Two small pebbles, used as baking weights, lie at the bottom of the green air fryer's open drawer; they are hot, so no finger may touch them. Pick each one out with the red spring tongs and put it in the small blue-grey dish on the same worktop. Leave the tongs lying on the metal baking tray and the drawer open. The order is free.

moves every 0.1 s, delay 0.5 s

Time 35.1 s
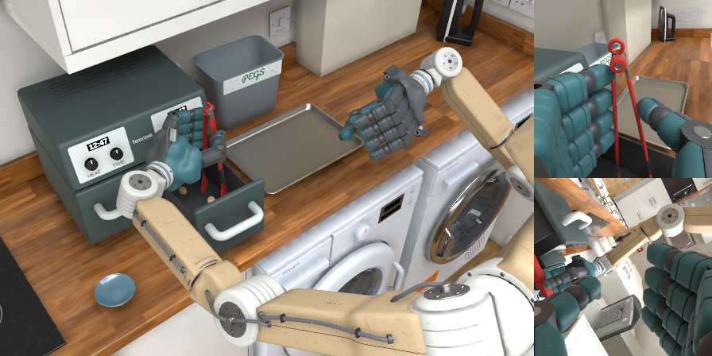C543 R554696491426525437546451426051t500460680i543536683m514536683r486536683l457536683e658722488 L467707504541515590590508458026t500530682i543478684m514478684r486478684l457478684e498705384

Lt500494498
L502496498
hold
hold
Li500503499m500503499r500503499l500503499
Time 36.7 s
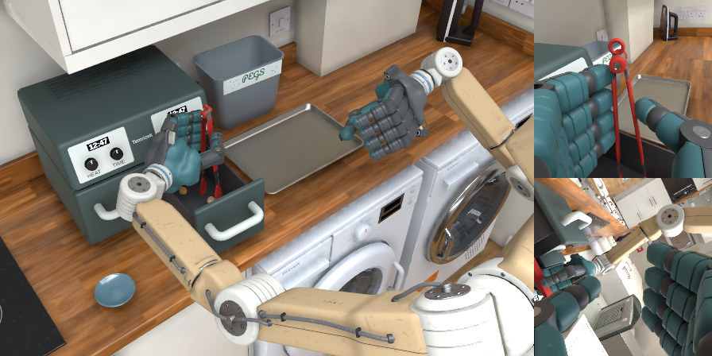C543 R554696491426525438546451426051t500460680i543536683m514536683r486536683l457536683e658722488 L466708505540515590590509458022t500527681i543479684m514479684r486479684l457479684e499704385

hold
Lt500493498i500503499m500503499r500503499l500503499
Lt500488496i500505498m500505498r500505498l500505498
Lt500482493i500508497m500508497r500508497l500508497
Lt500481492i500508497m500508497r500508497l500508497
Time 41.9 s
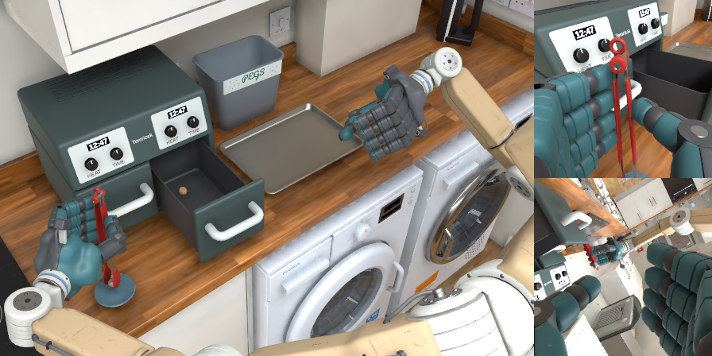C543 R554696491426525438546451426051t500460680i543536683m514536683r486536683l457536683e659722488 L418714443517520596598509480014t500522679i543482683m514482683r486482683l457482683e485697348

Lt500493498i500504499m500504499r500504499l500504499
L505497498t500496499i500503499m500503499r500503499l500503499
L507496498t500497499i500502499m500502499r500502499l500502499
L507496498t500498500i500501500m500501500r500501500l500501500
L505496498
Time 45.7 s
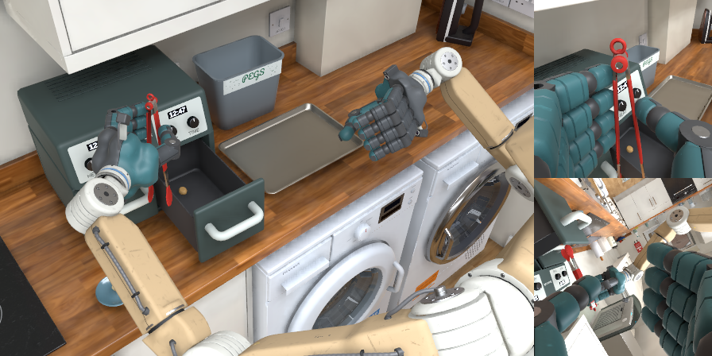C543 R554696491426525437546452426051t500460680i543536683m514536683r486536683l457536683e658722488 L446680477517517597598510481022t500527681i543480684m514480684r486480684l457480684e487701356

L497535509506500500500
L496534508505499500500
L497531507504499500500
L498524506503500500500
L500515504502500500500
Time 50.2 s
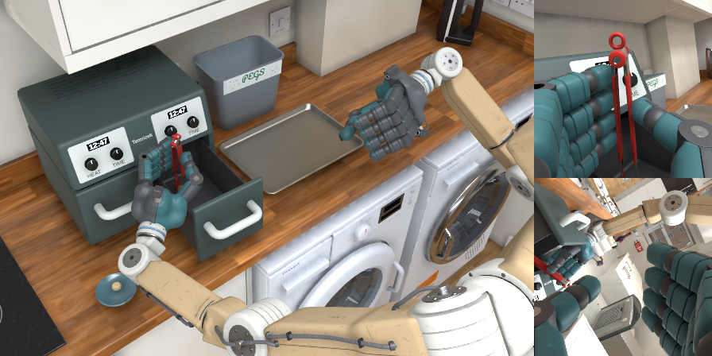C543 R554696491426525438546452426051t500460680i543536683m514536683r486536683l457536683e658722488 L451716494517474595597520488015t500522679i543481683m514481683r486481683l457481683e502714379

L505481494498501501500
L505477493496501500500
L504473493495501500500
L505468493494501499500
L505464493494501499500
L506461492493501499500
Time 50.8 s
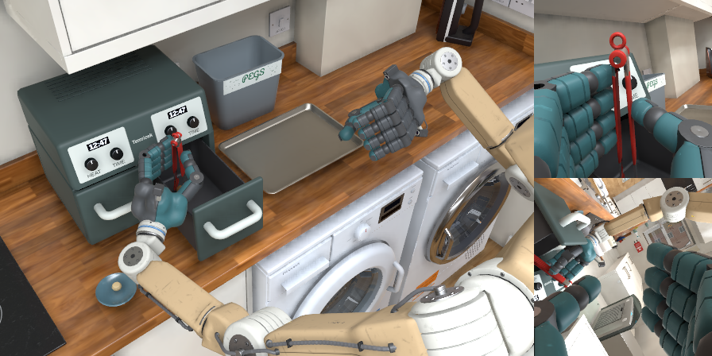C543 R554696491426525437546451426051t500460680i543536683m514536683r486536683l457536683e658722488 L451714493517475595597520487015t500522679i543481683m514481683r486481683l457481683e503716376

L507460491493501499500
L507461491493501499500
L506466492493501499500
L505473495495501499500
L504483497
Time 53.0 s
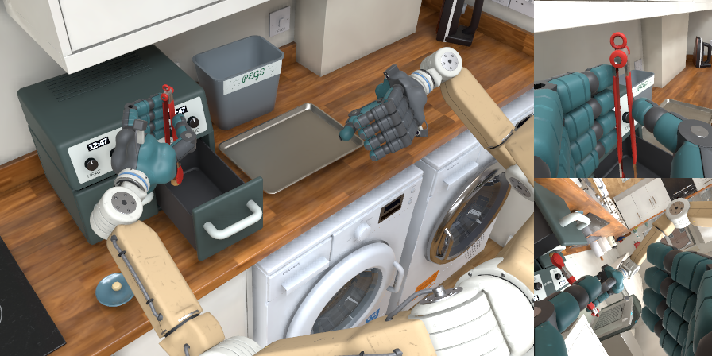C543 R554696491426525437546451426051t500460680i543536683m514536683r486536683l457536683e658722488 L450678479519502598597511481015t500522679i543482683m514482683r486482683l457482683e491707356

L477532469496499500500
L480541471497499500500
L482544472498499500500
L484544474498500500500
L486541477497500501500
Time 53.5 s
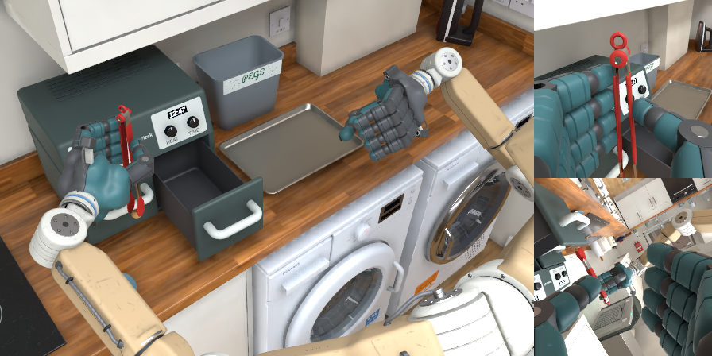C543 R554696491426525438546452426051t500460680i543536683m514536683r486536683l457536683e658722488 L435676458518512598598510481015t500522679i543482683m514482683r486482683l457482683e484695343

L490534483
L494527489
L499520494
L502514498
L503508499
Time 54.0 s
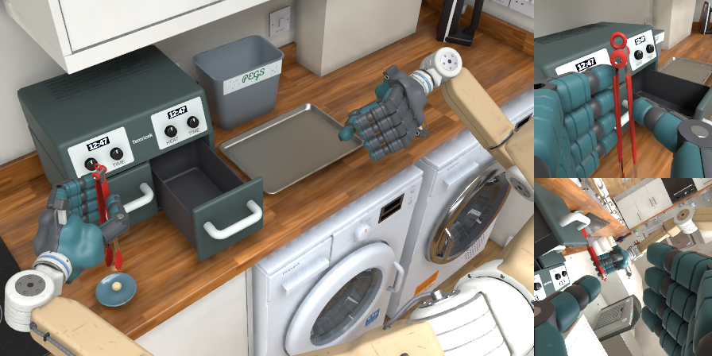C543 R554696491426525438546452426051t500460680i543536683m514536683r486536683l457536683e658722488 L422699442517517597598508481015t500522679i543482683m514482683r486482683l457482683e485696339

L503503499
L503500499499499500500
hold
Lt500485495i500509496l500508497
hold
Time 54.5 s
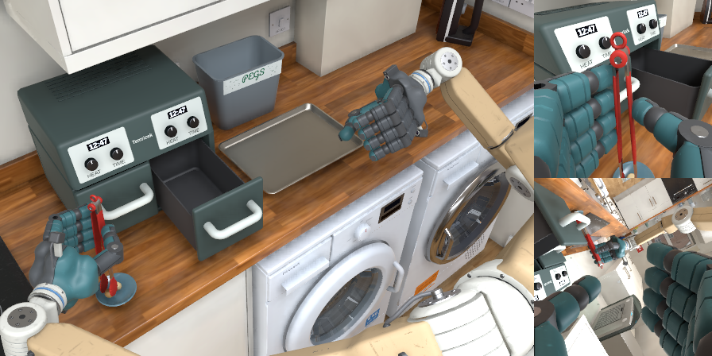C543 R554696491426525438546452426051t500460680i543536683m514536683r486536683l457536683e659722488 L418715437517518597598509481015t500522679i543482683m514482683r486482683l457482683e485698343

hold
hold
Lt500487496i500508497m500505498r500505498l500507497
Lt500492498i500506498m500503499r500503499l500505498
Lt500494499i500505498m500502499r500502499l500504498
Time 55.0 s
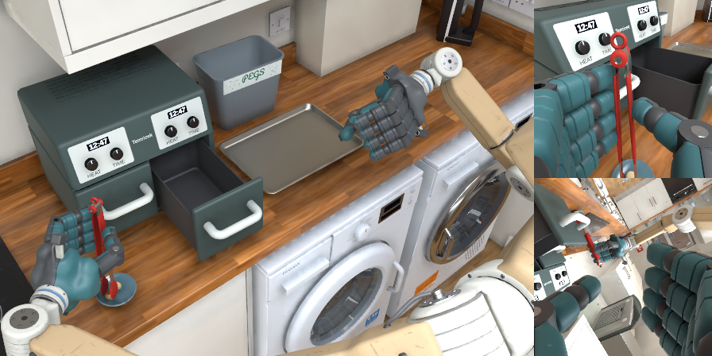C543 R554696491426525438546452426051t500460680i543536683m514536683r486536683l457536683e658722488 L418716437517519597598509482015t500523679i543482683m514482683r486482683l457482683e486699343

Lt500496499i500504498m500501500r500501500l500503499
Lt500496499i500502499l500502499
Lt500497499m500499500r500499500l500501499
Li500501499
Lt500498499l500501499
Li500502499
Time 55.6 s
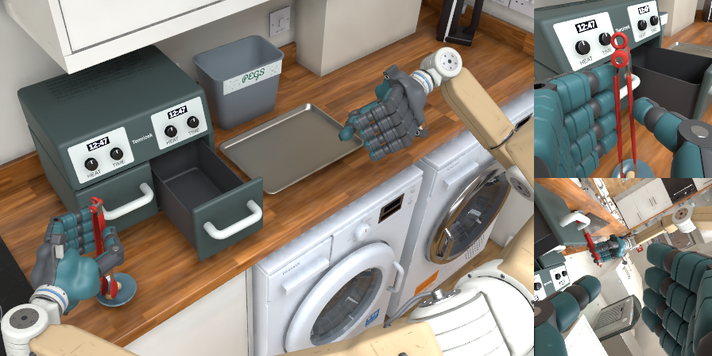C543 R554696491426525438546452426051t500460680i543536683m514536683r486536683l457536683e658722488 L418716437516519597598508482015t500523680i543482683m514482683r486482683l457482683e486698343

hold
L503497499i500502500l500501500
hold
Lt500497499
Lm500501500r500501500
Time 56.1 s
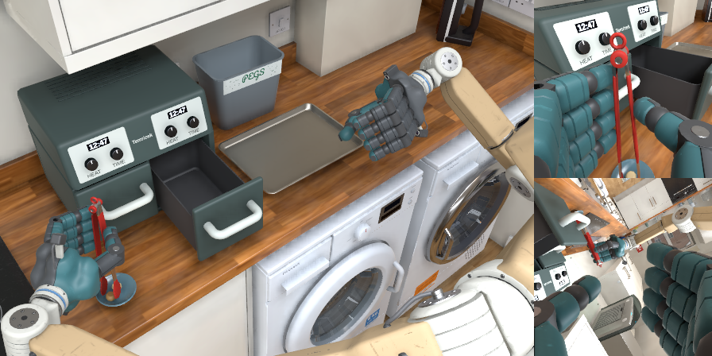C543 R554696491426525437546452426051t500460680i543536683m514536683r486536683l457536683e658722488 L418716437516519597598508482019t500525681i543480683m514480683r486480683l457480683e486698343

L503495499
L503492499
L503486500
L503479500i500502499
L503478499
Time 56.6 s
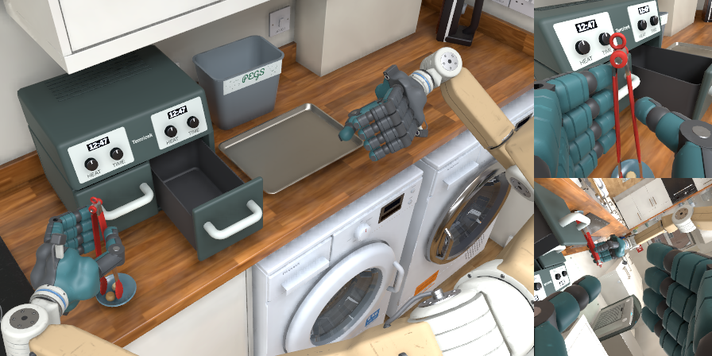C543 R554696491426525438546452426051t500460680i543536683m514536683r486536683l457536683e658722488 L418716437516519597598508482021t500526681i543480683m514480683r486480683l457480683e486699343

L503483499
L503490499
L503494499
hold
hold
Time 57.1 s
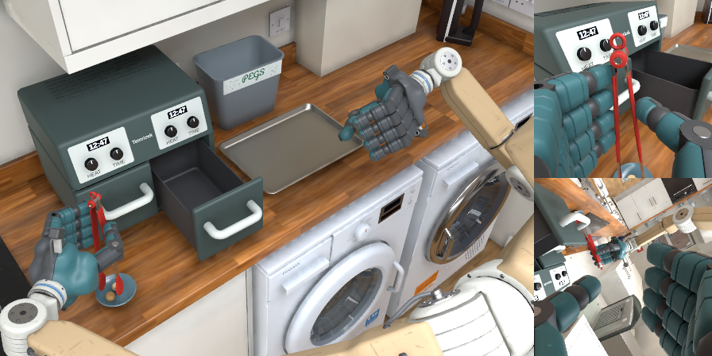C543 R554696491426525437546451426051t500460680i543536683m514536683r486536683l457536683e658722488 L418711437516519597598508482022t500527681i543479684m514479684r486479684l457479684e485697341

L506490501500501499500t500495499i500503499
L510482504500502498500t500490497i500505498m500504499r500504499l500504498
L516469507500504497500t500485495i500507498m500506498r500506498l500507498
L522458510500505495500t500482494i500508497m500507498r500507498l500508497
L526449512500505494500
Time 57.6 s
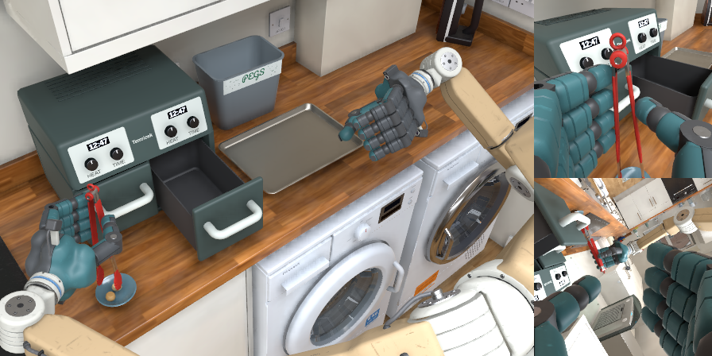C543 R554696491426525438546451426051t500460680i543536683m514536683r486536683l457536683e658722488 L418707437516519597598508482022t500527681i543479684m514479684r486479684l457479684e485696340

L529446514499506493500t500488496i500507498m500506499r500506499l500507498
L529445514499507493500i500507498m500506499r500506499l500507498
L530447516500507493500i500507498
L532456520501508493500t500490496
L536468524501509492500
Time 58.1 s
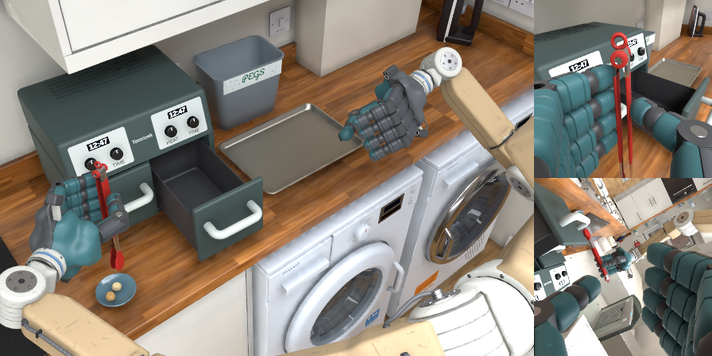C543 R554696491426525437546452426051t500460680i543536683m514536683r486536683l457536683e659722488 L425693441524518595597502476011t500520679i543483683m514483683r486483683l457483683e484694339

L540484529501510491500
L544497533501511491500
R501498500 L548504535501511491500
R499499500 L550506534501511491500
R492500501 L551507532501512491500
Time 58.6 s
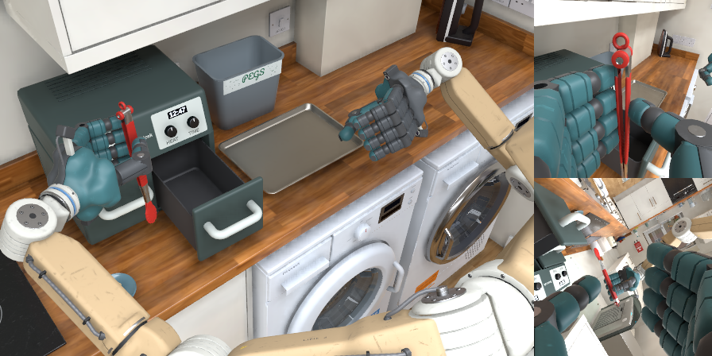C543 R554696491426525438546452426051t500460680i543536683m514536683r486536683l457536683e658722488 L441667451539515591592488463009t500519679i543484683m514484683r486484683l457484683e481686345

R483501502 L552509530501512491500
R471503505 L550515527499511490500
R462505506 L548523524497510488500
R458506504 L544529520496509487500
R458506500 L540531517496508488500
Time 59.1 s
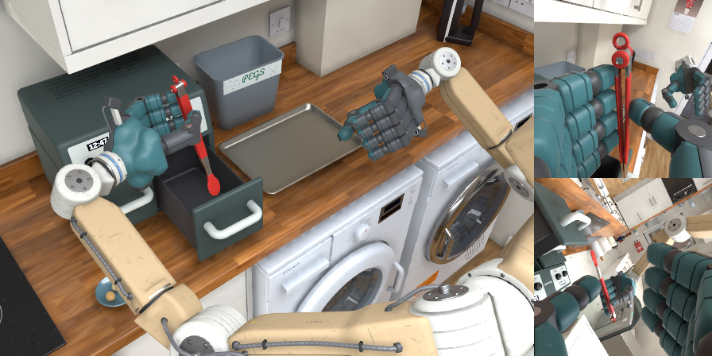C543 R553696491426525437546451426051t500460680i543536683m514536683r486536683l457536683e658722488 L466667470559505581579474445009t500519679i543484683m514484683r486484683l457484683e484693361

R464505495 L532526512497506490500
R471505491 L523517507498504493500
R481503490 L513508502498502497500
R490501492 L505502500499501499500
R497500496 Lt500490497i500507497m500505498r500505498l500507497
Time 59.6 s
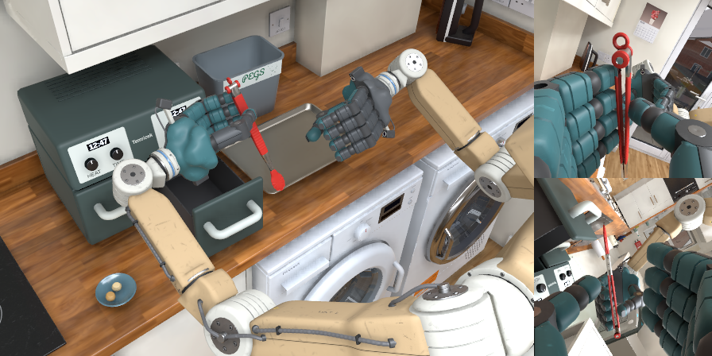C543 R534699494427525437547451426051t500460680i543536683m514536683r486536683l457536683e640720486 L492679484573493568559456432009t500519679i543484683m514484683r486484683l457484683e495705377

hold
R502499500 L502498499
hold
Rt500502500i500498500m500498500r500498500l500498500
R500499497499500500500t500505500i500495500m500495500r500495500l500495500
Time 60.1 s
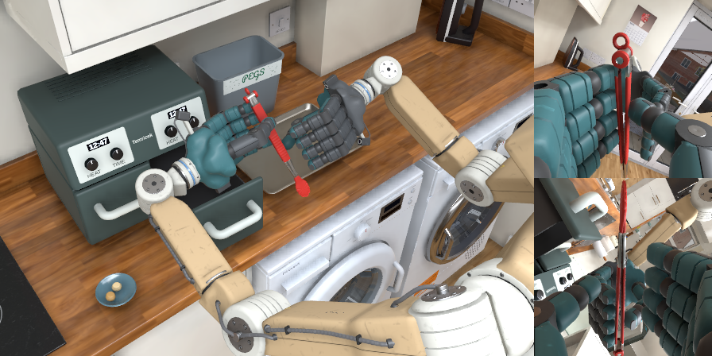C543 R521702490426525437547452426051t500460680i543536683m514536683r486536683l457536683e627719482 L499686487576488564550449430009t500519679i543484683m514484683r486484683l457484683e502712382

R498501495
R495504492498499501500t500505500i500495500m500495500r500495500l500495500
R492505490498498501500t500504500i500495500m500495500r500495500l500495500
R493505490498498501500t500504500i500495500m500495500r500495500l500495500
R495503491498498500500t500504500i500496500m500496500r500496500l500496500
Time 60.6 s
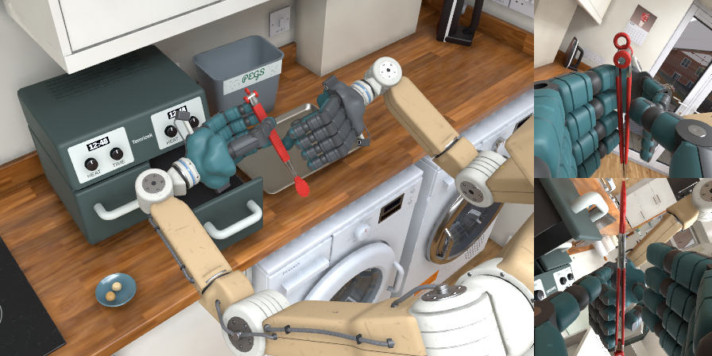C543 R521702490426525437546452426050t500460680i543536683m514536683r486536683l457536683e627720482 L499686487576488564551449430009t500519679i543485682m514485682r486485682l457485682e502712382

R498501494499499500500t500504500i500496500m500496500r500496500l500496500 L502498499
R500499498t500504500i500496500m500496500r500496500l500496500
Rt500504500i500496500m500496500r500496500l500496500
Rt500504500i500496500m500496500r500496500l500496500
Rt500504500i500496500m500496500r500496500l500496500
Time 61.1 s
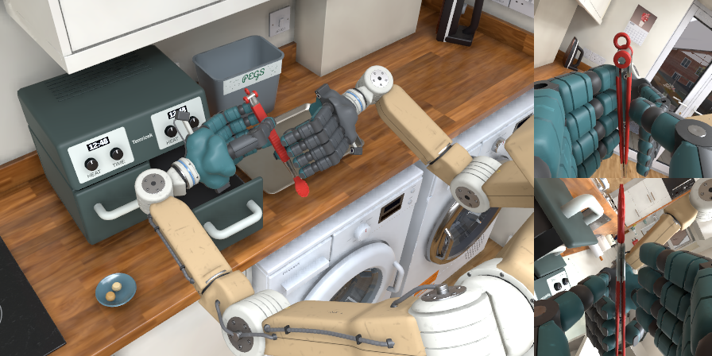C543 R517705486428522435549449429035t500466680i543528683m514528683r486528683l457528683e624721478 L499687487576488564551449430009t500519679i543485682m514485682r486485682l457485682e502712382

Rt500504500i500496500m500496500r500496500l500496500
R502498499t500504500i500496500m500496500r500496500l500496500
Rt500504500i500496500m500496500r500496500l500496500
Rt500504500i500496500m500496500r500496500l500496500
Rt500504500i500496500m500496500r500496500l500496500
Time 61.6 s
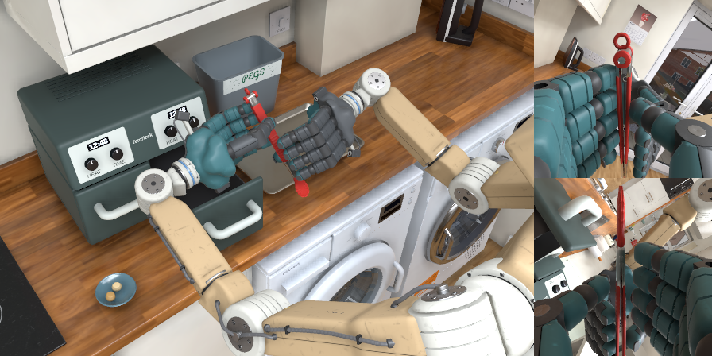C543 R516706485428522434549449430026t500471680i543522683m514522683r486522683l457522683e623721478 L499687487576488564551449430009t500519679i543485682m514485682r486485682l457485682e502712382

Rt500504500i500496500m500496500r500496500l500496500
Rt500504500i500496500m500496500r500496500l500496500
Rt500504500i500496500m500496500r500496500l500496500
Rt500499500i500496500m500496500r500499500l500501500
Ri500495500m500495500r500501500
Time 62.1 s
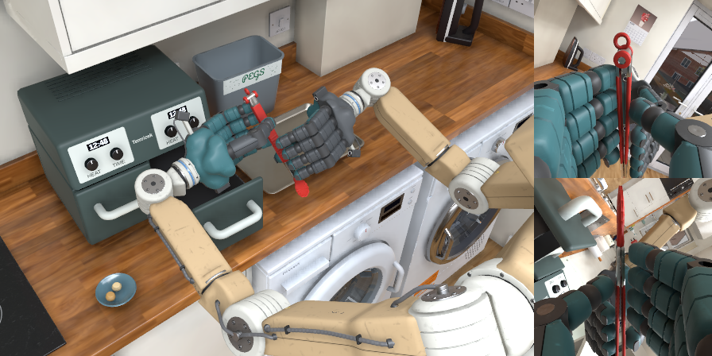C543 R516706485428522434549449429014t500477680i543516683m514516683r486516683l457516683e623721478 L499687487576488564551449430009t500519679i543485682m514485682r486485682l457485682e502712382

Rt500505498i500498499m500498499r500498499l500498499
Rt500512496i500495498m500495498r500496498l500496498
Rt500518493i500493497m500493497r500493497l500493497
Rt500517493i500493497m500493497
Lt500494498i500504498m500502499r500502499l500504498
Lt500499500i500501500m500501500r500501500l500501500
Lt500501500i500499500m500499500r500499500l500499500
Ri500493497 Lt500502500i500499500m500499500r500499500l500499500
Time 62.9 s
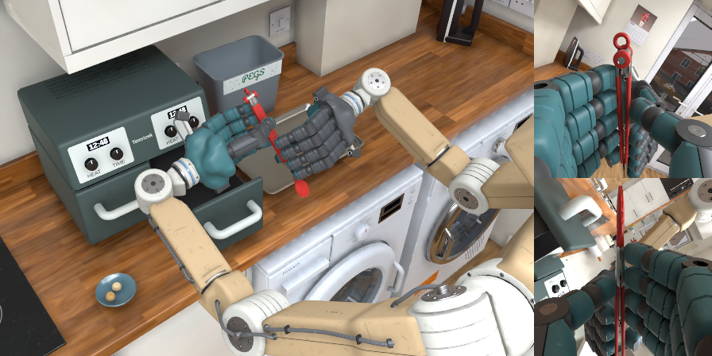C543 R516706485428522434549449429006t500480680i543512683m514512683r486512683l457512683e623721478 L499687487576488564551449430009t500519679i543485682m514485682r486485682l457485682e502712382

Lt500502500i500498500m500498500r500498500l500498500
Lt500503500i500498500m500497500r500497500l500498500
Lt500508500i500491500m500491500r500492500l500492500
Lt500514500i500485500m500486500r500486500l500486500
Lt500518500i500483500m500484500r500484500l500484500
Lt500520501i500482501m500482501r500482501l500482501
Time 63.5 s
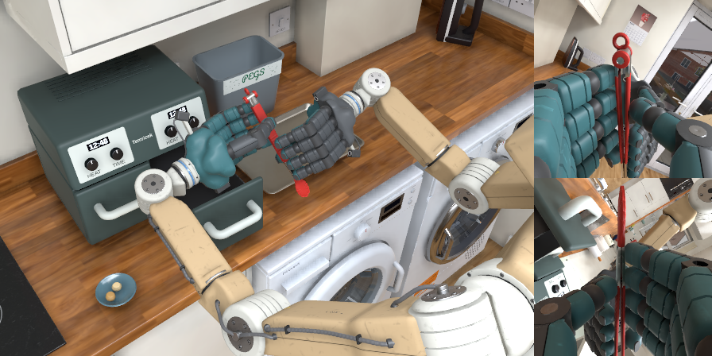C543 R516706485428522434549449429005t500481679i543511683m514511683r486511683l457511683e623721478 L499687487576488564550449430012t500521680i543483683m514483683r486483683l457483683e502712382

Lt500521500i500481500m500481500r500481500l500481500
Lt500517500i500484500m500484500r500484500l500484500
Lt500512500i500490500m500490500r500490500l500490500
hold
hold
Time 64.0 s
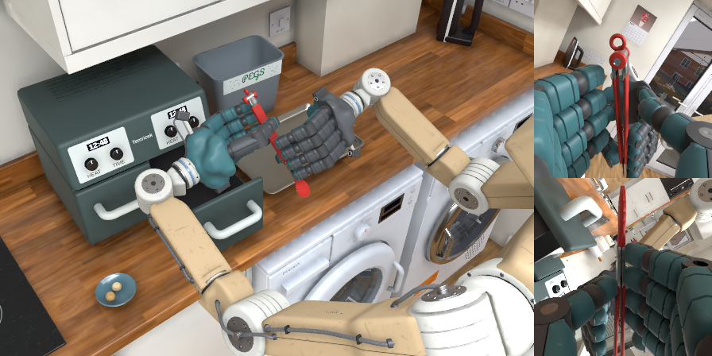C543 R516706485428522434549449429005t500481679i543511683m514511683r486511683l457511683e623721478 L499686487576488564551449430042t500535680i543467683m514467683r486467683l457467683e502712382

hold
hold
L502498499
L500498498
L497499495
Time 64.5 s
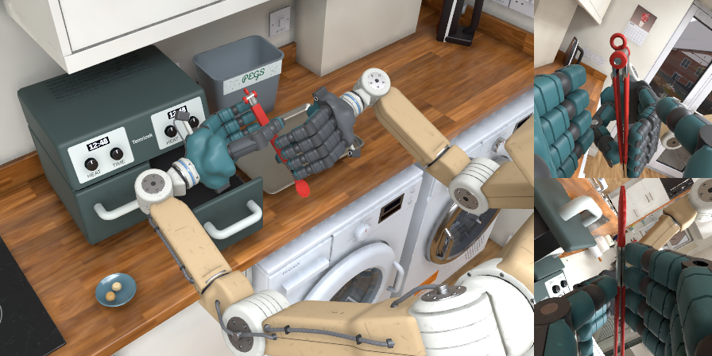C543 R516706485428522434549449430005t500481679i543511683m514511683r486511683l457511683e623721478 L499686487576488564551449430077t500552680i543449683m514449683r486449683l457449683e502712382

L493500490
R501498500500501499500 L485501483
R500499502499503496500 L481502476
R497501504498506492500 L482502469
R495503508496509487500 L487501466
R493503512495513482500 L495500468
R493503517494517480500 L500500475500500500500
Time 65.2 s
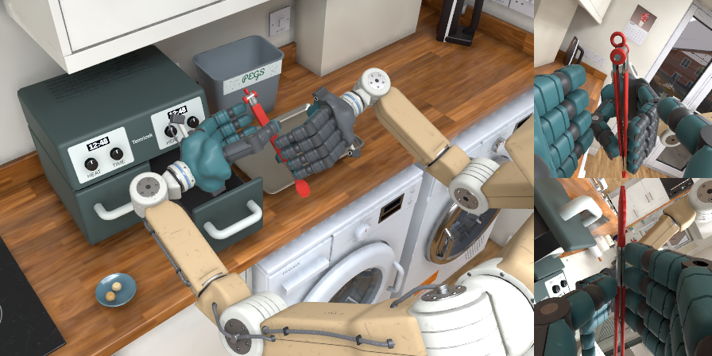C543 R516706485428522434549449430005t500481679i543511683m514511683r486511683l457511683e623721478 L497687485576488564551449430079t500554680i543449684m514449684r486449684l457449684e501711380

R493501520493520480500 L503500485
R494499522493522482500 L503499492
R495497524493524484500
R496495524492524486500
R497494525491525487500
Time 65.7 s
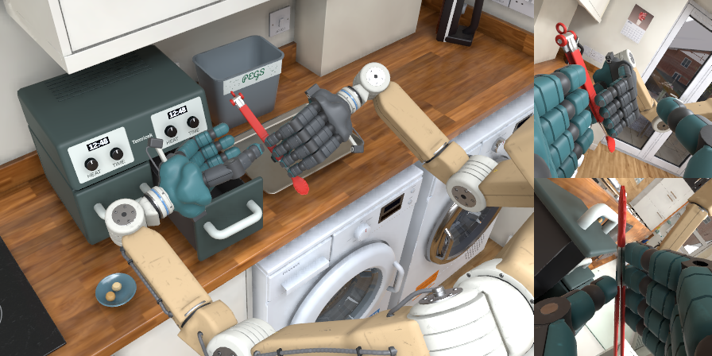C543 R513708490424536445522435427005t500481679i543511683m514511683r486511683l457511683e622720478 L488689468576488564551449431079t500554680i543449684m514449684r486449684l457449684e496712368

R498497527491526488500
R499505528490525489500
R500516528489524488500
R501524528488523487500
R503530528488523487500
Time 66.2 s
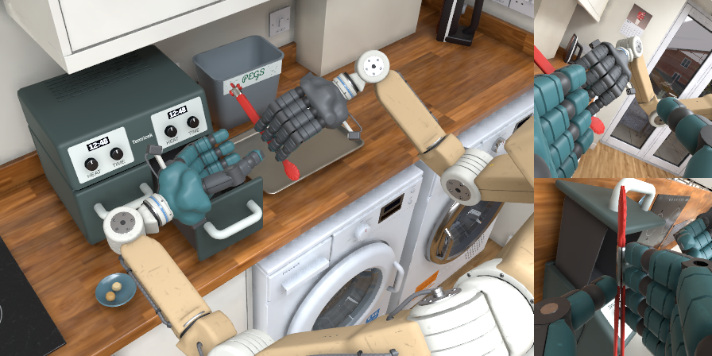C543 R509709504421555472470426440005t500481679i543511683m514511683r486511683l457511683e618716479 L489689465576488564551449431079t500554680i543449684m514449684r486449684l457449684e496713364

R506532527488524487500
R509533526489524487500t500515495i500492497m500493497r500493497l500493497
R512531524490524487500
R514531522491525487500
R516531521492526487500
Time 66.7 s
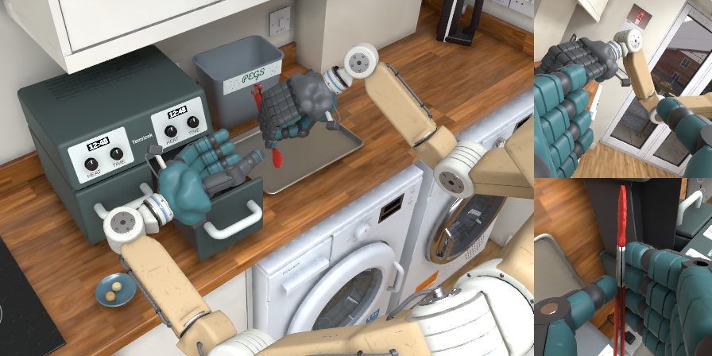C543 R507717520430571494432430479005t500481679i543511683m514511683r486511683l457511683e613711480 L489689465576488564551449430079t500554680i543449684m514449684r486449684l457449684e496713364

R519530520493526487500
R522529518494526487500
R524528516496525488500
R525528515498524488500
R523527513499521490500
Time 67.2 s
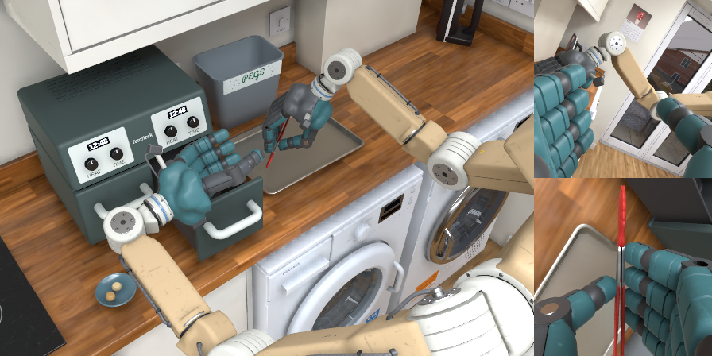C543 R512736534450586507418450527005t500481680i543511683m514511683r486511683l457511683e608706481 L489689465576488564551449430079t500554680i543449684m514449684r486449684l457449684e496713364

R517526509499515493500
R511524505500509495500
R506518501500504498500
R504513498
R504507498
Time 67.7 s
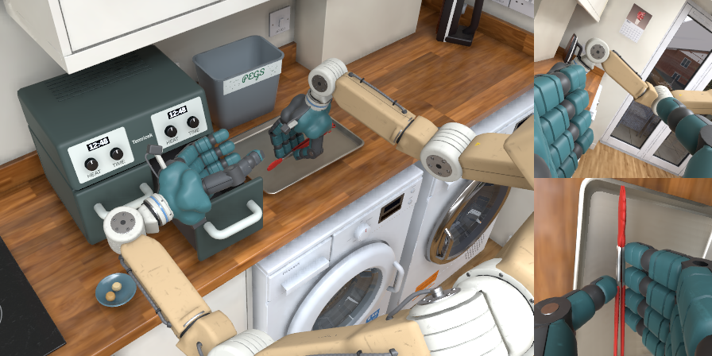C543 R524752545478596516432473568005t500481680i543511683m514511683r486511683l457511683e604700481 L489689465576488564551449430079t500554680i543449684m514449684r486449684l457449684e496713363

R504502497501500500500
hold
R505501496500500500500
hold
hold
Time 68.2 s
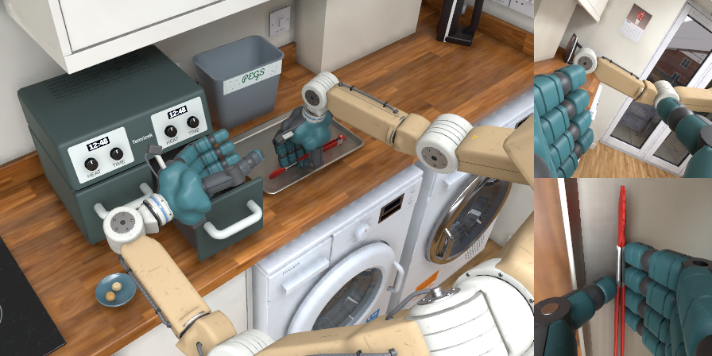C543 R527764548486597518439477576005t500481680i543511683m514511683r486511683l457511683e600694481 L489689465576488564551449430079t500554680i543449684m514449684r486449684l457449684e496713363

hold
hold
L501499499
hold
L501498500
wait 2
Rt500500499i500505499m500505499r500505499l500505499
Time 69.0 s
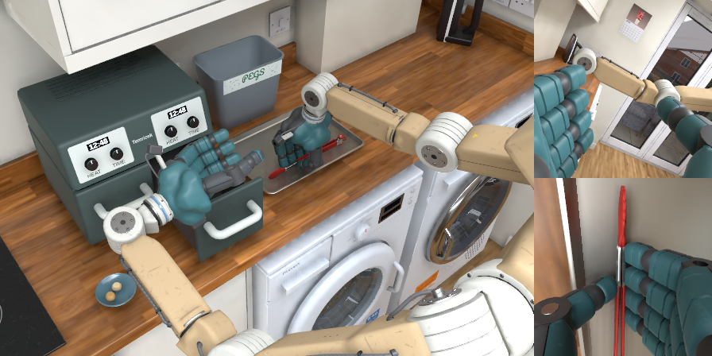C543 R526764548486597518439477576005t500481680i543511683m514511683r486511683l457511683e599693481 L489689465576488564551449430079t500554680i543449684m514449684r486449684l457449684e496713364

Rt500499500
Rt500500501i500511503m500511503r500511503l500511503
Rt500500501i500511503m500511503r500511503l500511503
Ri500511503m500511503r500511503l500511503
Ri500512502m500512502r500512502l500512502
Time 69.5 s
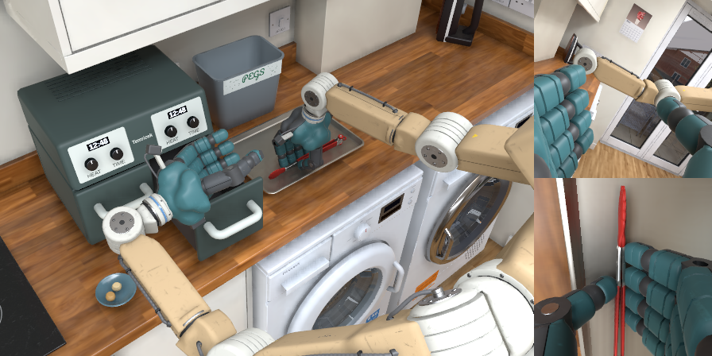C543 R526764548486597518439477576005t500481680i543511683m514511683r486511683l457511683e599693481 L488689465576488564551449430079t500554680i543449684m514449684r486449684l457449684e496713364

Ri500512502m500512502r500512502l500512502
Ri500512502m500512502r500512502l500512502
Ri500511501m500511501r500511501l500511501
Ri500508500m500508500r500508500l500508500
Ri500504498m500504498r500504498l500504498
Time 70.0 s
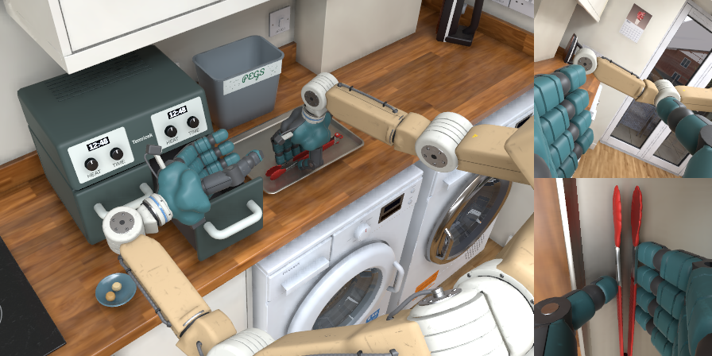C543 R526764548486597518439477576020t500481680i543526686m514526686r486526686l457526686e599693481 L488689465576488564551449430079t500554680i543449684m514449684r486449684l457449684e496713364

Ri500504498m500504498r500504498l500504498
Ri500504498m500504498r500504498l500504498
Ri500504498m500504498r500504498l500504498
Ri500505498m500505498r500505498l500505498
Ri500507499m500507499r500507499l500507499
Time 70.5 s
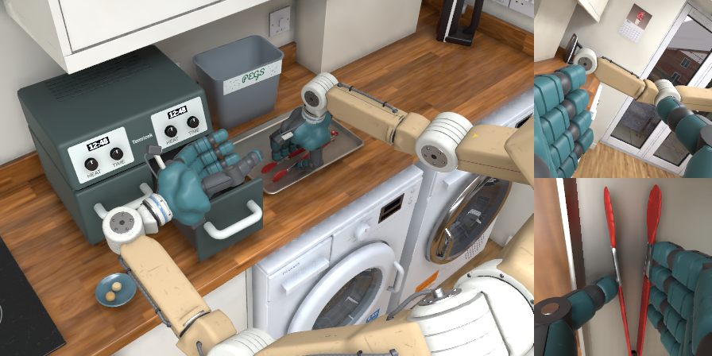C543 R526764548486597518439477576038t500481680i543544688m514544688r486544688l457544688e599693481 L488689465576488564551449430079t500554680i543449684m514449684r486449684l457449684e496713364

hold
R505497497i500499500m500499500r500499500l500499500
R505492496t500499500i500495501m500495501r500495501l500495501
R505483496t500499500i500496501m500496501r500496501l500496501
R506475494t500498499i500499500m500499500r500499500l500499500
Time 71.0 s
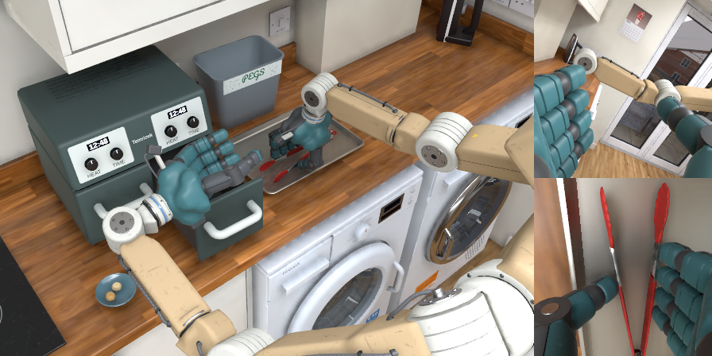C543 R526764548486597518439477576045t500481680i543552685m514552685r486552685l457552685e599693481 L488689465576488564551449430079t500554680i543449684m514449684r486449684l457449684e496713364

R508469490t500493500i500504499m500504499r500504499l500504499
R510466486t500481501i500509499m500509499r500509499l500509499
R513463483t500471501i500514499m500514499r500514499l500514499
R515462481t500468501i500517499m500517499r500517499l500517499
R514464482t500469500i500518499m500518499r500518499l500518499
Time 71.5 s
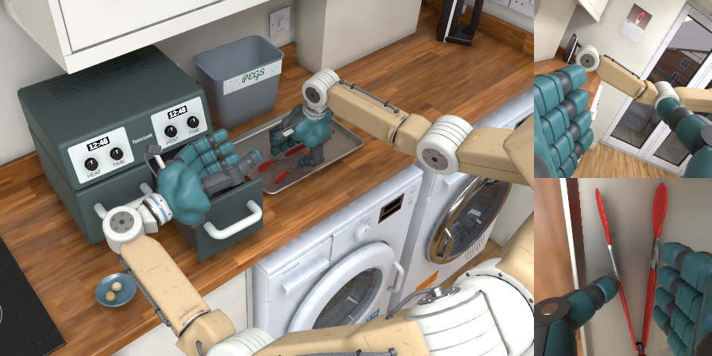C543 R527760548486597518439477576046t500480680i543552686m514552686r486552686l457552686e601695481 L488689466576488564551449430079t500554680i543449684m514449684r486449684l457449684e496713364

R512468484t500472499i500515499m500515499r500515499l500515499
R510477488t500479499i500512499m500512499r500512499l500512499
R507485492t500486499
R504492496i500502500m500502500r500502500l500502500
Ri500498500m500498500r500498500l500498500
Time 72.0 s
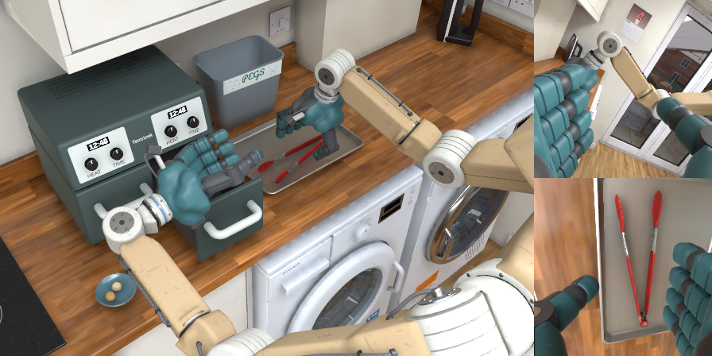C543 R533741540485597519440476576089t500453681i543569685m514569685r486569685l457569685e605703480 L488689465576488564551449430079t500554680i543449684m514449684r486449684l457449684e496713364

Ri500496500m500496500r500496500l500496500
Ri500495500m500495500r500495500l500495500
Ri500496500m500496500r500496500l500496500
Ri500496500m500496500r500496500l500496500
Ri500496500m500496500r500496500l500496500
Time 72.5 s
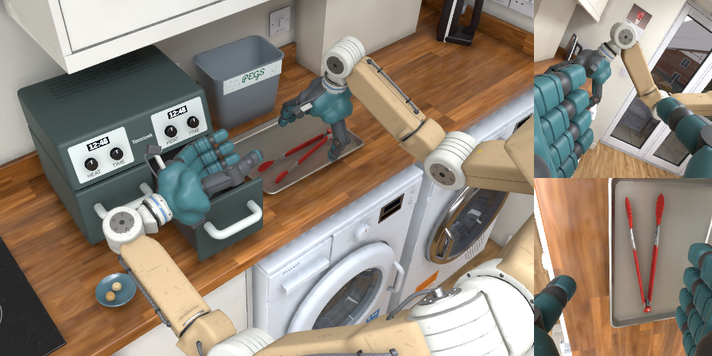C543 R536732536485597519439476576126t500430681i543582684m514582684r486582684l457582684e606704480 L488689465576488564551449430079t500554680i543449684m514449684r486449684l457449684e496713364

Ri500495500m500495500r500495500l500495500
Ri500495500m500495500r500495500l500495500
Ri500495500m500495500r500495500l500495500
hold
hold
hold
